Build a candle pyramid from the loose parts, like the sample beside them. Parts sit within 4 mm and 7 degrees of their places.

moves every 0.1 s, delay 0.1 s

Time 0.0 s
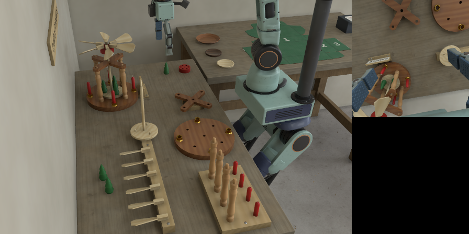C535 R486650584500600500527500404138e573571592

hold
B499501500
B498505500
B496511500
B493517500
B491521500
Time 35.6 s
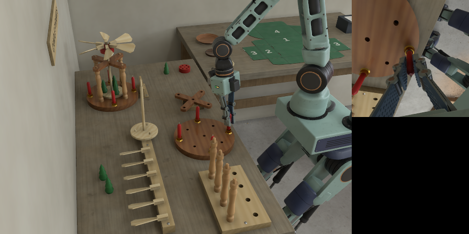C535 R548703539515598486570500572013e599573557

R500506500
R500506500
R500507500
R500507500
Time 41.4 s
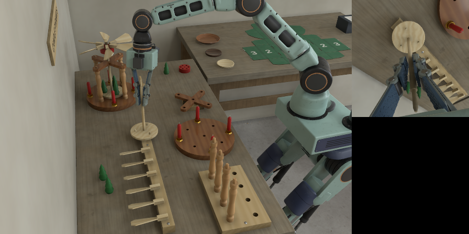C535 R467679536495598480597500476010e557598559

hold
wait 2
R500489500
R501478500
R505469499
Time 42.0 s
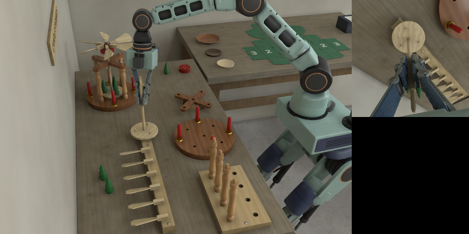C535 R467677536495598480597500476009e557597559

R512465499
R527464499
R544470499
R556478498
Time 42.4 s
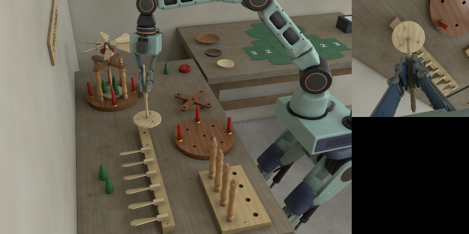C535 R473663536495598480597500476009e564591559

R560486497500500500500
R561492497
R561496497
R558504497500499499500
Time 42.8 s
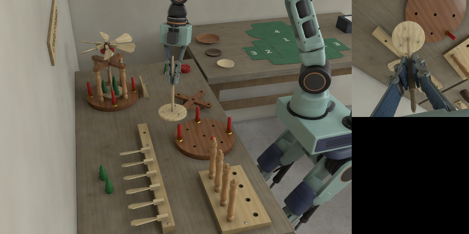C535 R498656535493598480597502475009e590576556

R553515497
R541530498
R527540499
R513537500
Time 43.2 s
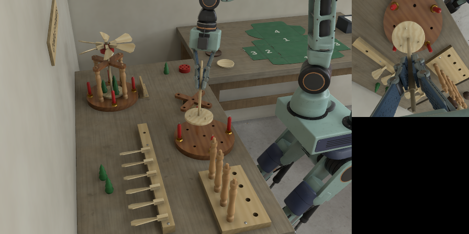C535 R521663534493598480597502476009e610570549

R506529500
R501515500
R500504500
hold
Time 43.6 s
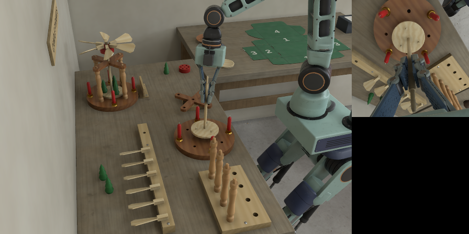C535 R524675534494598480597501476009e609571550

hold
R500500500
R500502500
R500504501
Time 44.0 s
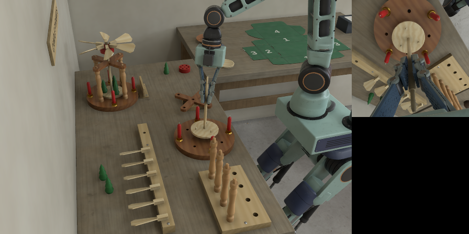C535 R525675534494598480597501476009e609571550

R500505501
R500505500
R500506500
R500506500
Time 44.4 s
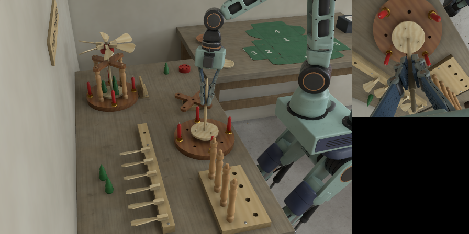C535 R525678534494598480597501476009e608571550

R500505500
R500505500
R500505500
R500505500500500500515
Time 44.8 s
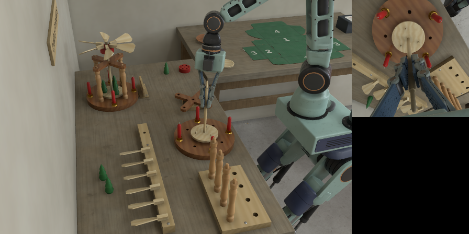C535 R525680534494598480597501476009e607571551

R500503500
hold
hold
hold
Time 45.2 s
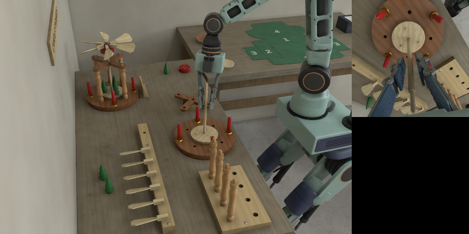C535 R525681534494598480597501476024e606571551

hold
R498500490
R495500480
R493500474500501500500
R493499473499504501500
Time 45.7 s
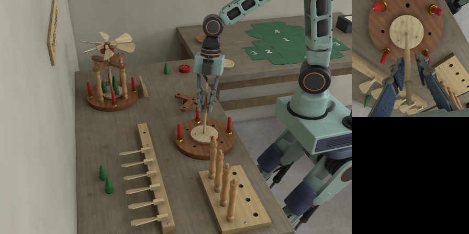C535 R523681527494598480597501476024e604571550

R492492470495515502500
R491487470491526503522
R487487474489531505500
R480491479489533507500
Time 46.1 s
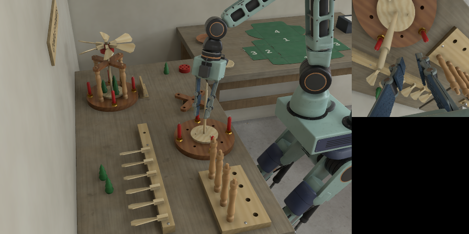C535 R518677515482595474584501445037e608571548

R473498483490533508500
R466505485492531508500
R457512485495521506500
R448516483498509503500
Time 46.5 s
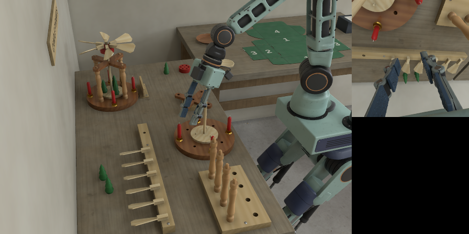C535 R507678508462589475556500417046e608571547

R445519483e440518504
R444520482
R445519483500500501500
R444519483
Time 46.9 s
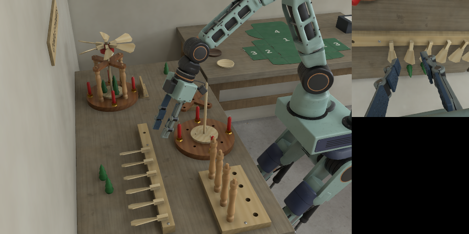C535 R483685500461589476552499414046e584578548

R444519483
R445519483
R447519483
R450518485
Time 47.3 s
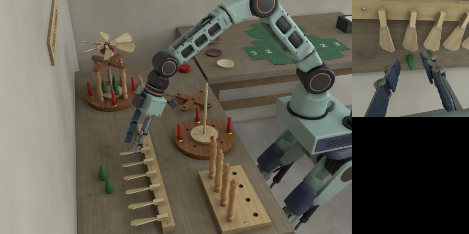C535 R459693492461589476552499414046e562592543

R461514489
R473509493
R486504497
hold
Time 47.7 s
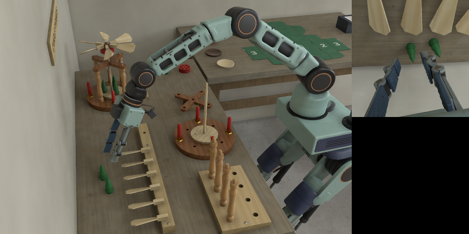C535 R444699488461589476552499414046e549607538

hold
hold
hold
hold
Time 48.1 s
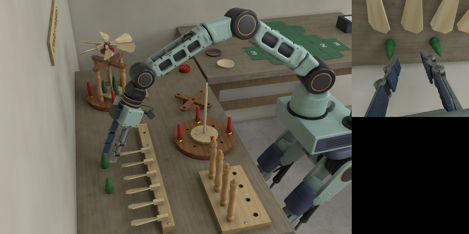C535 R444699488460588476552500414046e548608537

hold
hold
R499501508501515498500
R498500517502529495500
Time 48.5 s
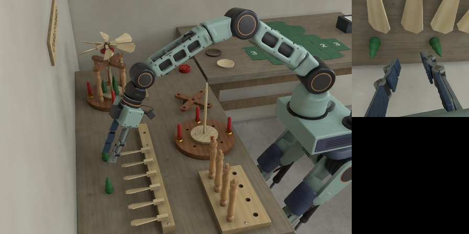C535 R444699488460589477549500413046e548608537

R498498519502534495500
R497499519501532496500
R499500511501520497500
hold
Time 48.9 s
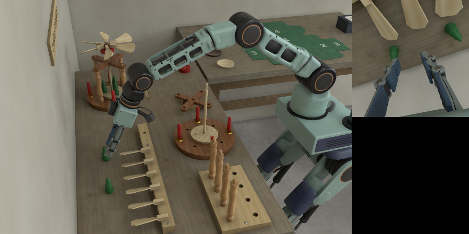C535 R443699496460592498505499400046e550609526

R500500501
hold
hold
hold
R499500510
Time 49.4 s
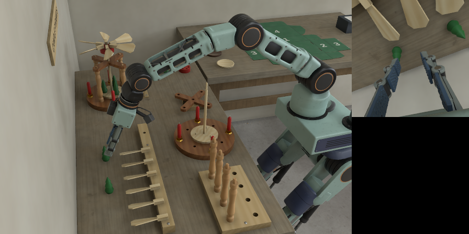C535 R443699497461592499502500400046e550610525

R499500520
R499500524
R499500520
R499501512
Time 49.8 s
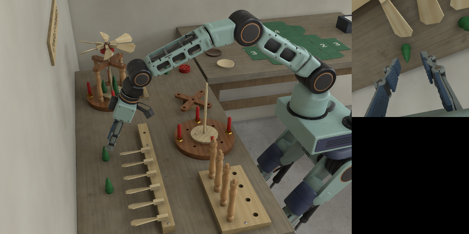C535 R442699504461592499502500400046e550608528

R500500504
hold
hold
R495511500
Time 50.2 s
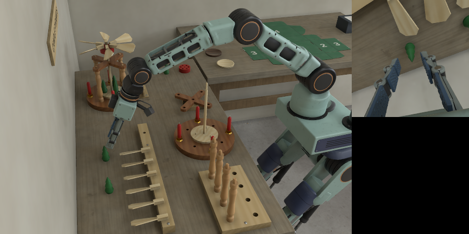C535 R442699506461592499502500400046e550607530

R490522499
R487531499
R487529499
R489525500
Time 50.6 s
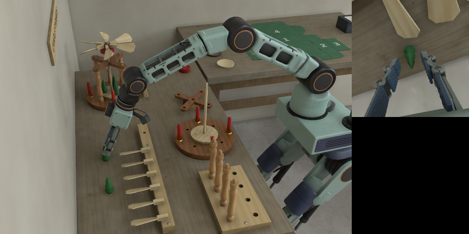C535 R438709506461592499502500400046e546614529

R493517500
R497508500
hold
R500500500
